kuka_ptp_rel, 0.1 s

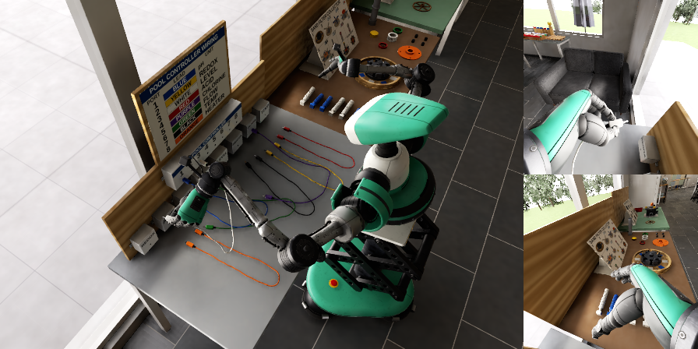R joints 149 86 -111 133 -128 103 -42, 495 -399 263, 70 1 -71, 0 -100 0, 96, tips 15 -12 123, 21 106 124, 4 106 125, -13 107 122, -28 104 102. L joints 144 75 -106 89 -133 102 -56, 546 591 326, 60 24 -76, 37 -93 0, 3, tips 15 -33 124, 16 -57 126, 6 -45 63, -10 -43 56, -22 -42 51. Torso joints 160. Base. Camera -14 975 1353, 32 -52 -79, -85 -53 0

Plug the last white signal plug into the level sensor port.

R: PTP_REL {A1 0.16, A2 0.00, A3 0.15, A4 -0.02, A5 0.13, A6 0.11, A7 -0.12}
L: PTP_REL {A1 3.23, A2 -0.80, A3 -3.32, A4 3.67, A5 2.30, A6 1.19, A7 2.53}
L: GRIP(0.2)
SET_torso({t1 -0.9})
